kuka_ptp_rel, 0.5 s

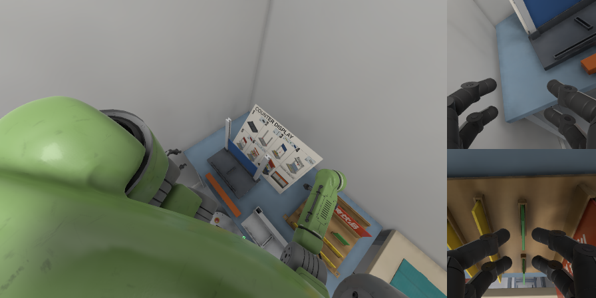R joints 5 -22 49 69 23 -128 60, 392 -321 73, -15 -37 -92, 92 -39 0, 24, tips 18 -20 146, 18 20 147, -18 20 146, -18 -20 146. L joints 93 -28 28 92 112 -140 10, 271 400 127, 82 -25 -52, -52 -70 -49, 57, tips 19 36 146, 18 -36 146, -18 -36 147, -18 36 146. Torso joints 821. Base. Camera 90 32 840, 43 24 -87, 49 -87 0

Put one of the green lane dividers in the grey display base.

R: PTP_REL {A1 0.87, A2 2.36, A3 -4.84, A4 -2.46, A5 -4.36, A6 7.71, A7 -3.47}
R: GRIP(24.0)
L: PTP_REL {A1 -0.01, A2 -0.04, A3 -0.01, A4 0.07, A5 -0.03, A6 0.03, A7 -0.02}
L: GRIP(56.9)
